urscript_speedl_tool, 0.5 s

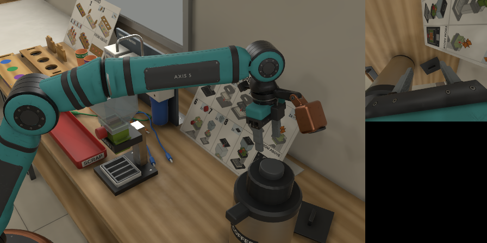R 224 615 791, 16 98 -9, 70 -5 72, 68. Base. Camera 835, 0 57 82, 100 0 0

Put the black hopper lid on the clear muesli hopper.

speedl(in_tool([-0.143, 0.013, 0.184, -0.06, -0.40, -0.28]), a=5)
rq_move(97)
set_base([0.000, 0.000, 0.000])
